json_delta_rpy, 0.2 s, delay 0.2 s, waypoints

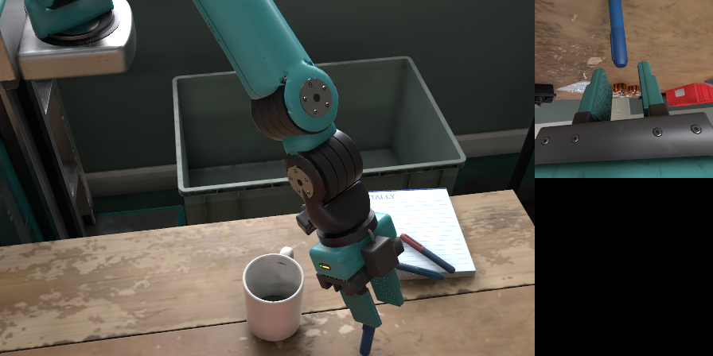R 596 -618 117, 30 -43 -85, 81 58 0, 32. Camera 413 -1017 743, 9 71 -70, 99 -14 -1

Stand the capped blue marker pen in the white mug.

{"arm": {"position": {"x": 3.5, "y": -4.6, "z": -16.2}, "rotation": {"roll": -0.5, "pitch": -0.2, "yaw": -0.2}}}
